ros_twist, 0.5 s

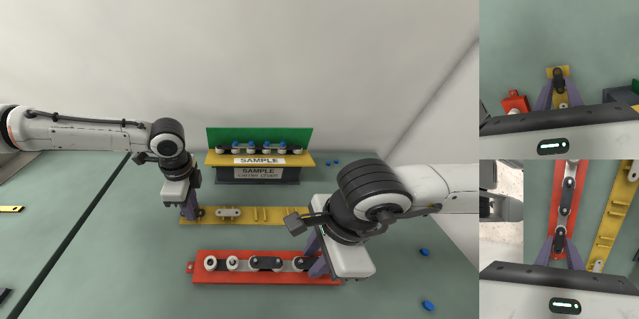R 305 -137 51, 0 0 -100, 99 11 0, 31. L 415 176 27, 0 0 -100, 100 9 0, 30. Base. Camera 153 9 484, 73 8 -68, 11 -99 0

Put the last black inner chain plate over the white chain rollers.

right_twist: {linear: {x: 0.000, y: -0.002, z: 0.024}, angular: {x: 0.00, y: 0.00, z: 0.00}}
right_gripper: {position: 0.031}
left_twist: {linear: {x: 0.000, y: 0.000, z: 0.028}, angular: {x: 0.00, y: 0.00, z: 0.00}}
left_gripper: {position: 0.010}
cmd_vel: {linear: {x: 0.000, y: 0.000}, angular: {z: 0.000}}
